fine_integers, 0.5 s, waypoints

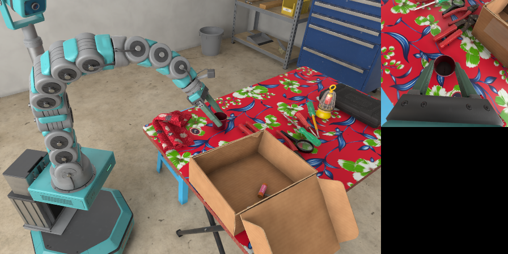R 637 117 781, 66 -2 -75, -3 -100 0, 51. Camera 701 -690 1372, -16 77 -62, 98 20 0
63717,11692,78148,29336,-510,10962,5095

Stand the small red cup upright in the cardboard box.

63731,11666,81657,29345,-523,10966,4606
